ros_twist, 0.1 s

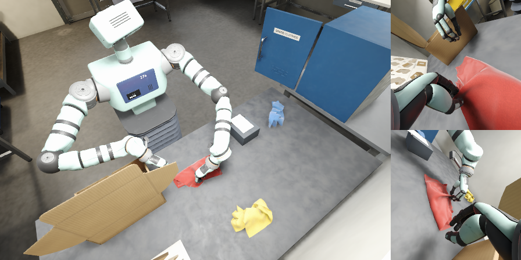R 420 -89 83, 8 5 -100, 83 55 9, 12, tips 13 27 105, 18 52 106, 3 51 105. L 540 45 31, 0 0 -100, 1 100 0, 1, tips 13 -35 102, 17 -47 104, 4 -50 104. Base. Camera 884 -138 925, -54 28 -79, 54 84 -7

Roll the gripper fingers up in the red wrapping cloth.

right_twist: {linear: {x: 0.000, y: 0.000, z: 0.000}, angular: {x: 0.00, y: 0.00, z: 0.00}}
right_gripper: {position: 0.012}
right_thumb: {thumb_x: 0.000, thumb_y: 0.000, thumb_z: 0.000}
right_index: {index_x: 0.000, index_y: 0.000, index_z: 0.000}
right_middle: {middle_x: 0.000, middle_y: 0.000, middle_z: 0.000}
left_twist: {linear: {x: -0.001, y: 0.006, z: 0.069}, angular: {x: -0.05, y: -0.12, z: 0.01}}
left_gripper: {position: 0.000}
left_thumb: {thumb_x: 0.000, thumb_y: 0.000, thumb_z: 0.000}
left_index: {index_x: 0.000, index_y: 0.000, index_z: 0.000}
left_middle: {middle_x: 0.000, middle_y: 0.000, middle_z: 0.000}
cmd_vel: {linear: {x: 0.000, y: 0.000}, angular: {z: 0.00}}
